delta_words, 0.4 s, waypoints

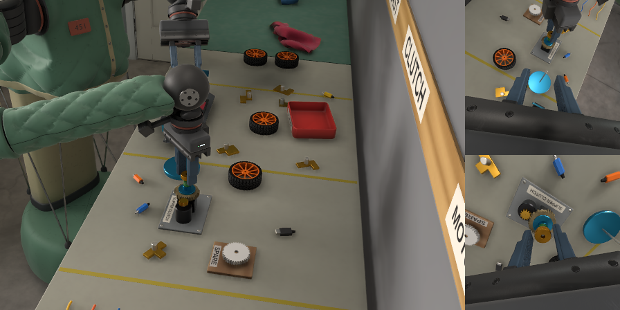R -67 704 918, 0 100 0, -57 0 82, 33. L -79 569 1120, 11 72 -69, -99 0 -16, 40. Camera 1646, 3 58 82, 100 -4 0

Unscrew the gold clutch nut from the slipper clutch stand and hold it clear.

R right 1 down 1 away 1 cw 52 open 1 L right 0
